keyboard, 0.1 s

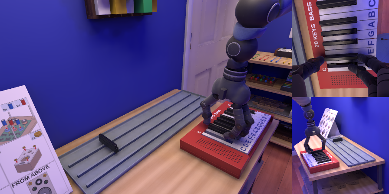R 240 368 524, -4 100 5, 62 6 -78, 74, tips 0 -54 176, 15 53 178, -15 32 177. Base. Camera 438, -1 43 90, 100 3 0

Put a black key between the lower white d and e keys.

> f1 x15 thumb 0 -1 0
